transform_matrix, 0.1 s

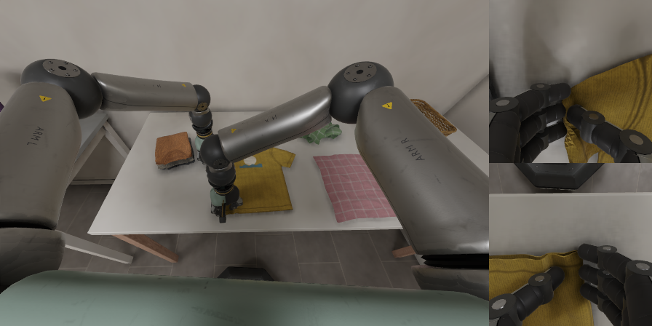R 382 78 18, 0 1 -100, -13 99 1, 14, tips 0 -15 144, 23 16 147, 0 16 146, -23 16 146. L 610 177 16, 0 0 -100, 13 -99 0, 0, tips 0 6 140, 23 -9 143, 0 -12 144, -23 -9 144. Base. Camera 130 5 612, 61 3 -79, 4 -100 0
right matrix: -0.991 -0.131 0.000 0.382 -0.131 0.991 0.007 0.078 -0.001 0.007 -1.000 0.018; gripper: 0.014; thumb: 0.000 -0.015 0.144; index: 0.023 0.016 0.147; middle: 0.000 0.016 0.146; ring: -0.023 0.016 0.146
left matrix: 0.992 0.126 0.002 0.610 0.126 -0.992 0.002 0.177 0.002 -0.002 -1.000 0.016; gripper: 0.000; thumb: 0.000 0.006 0.140; index: 0.023 -0.009 0.143; middle: 0.000 -0.012 0.144; ring: -0.023 -0.009 0.144
base: 0.000 0.000 0.000

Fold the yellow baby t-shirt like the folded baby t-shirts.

right matrix: -0.991 -0.131 -0.001 0.382 -0.131 0.991 0.007 0.078 0.000 0.007 -1.000 0.017; gripper: 0.000; thumb: 0.000 -0.004 0.140; index: 0.023 0.010 0.145; middle: 0.000 0.009 0.144; ring: -0.023 0.010 0.144
left matrix: 0.992 0.126 0.001 0.610 0.126 -0.992 0.003 0.177 0.002 -0.003 -1.000 0.016; thumb: 0.000 0.002 0.139; index: 0.023 -0.008 0.144; middle: 0.000 -0.007 0.144; ring: -0.023 -0.008 0.144
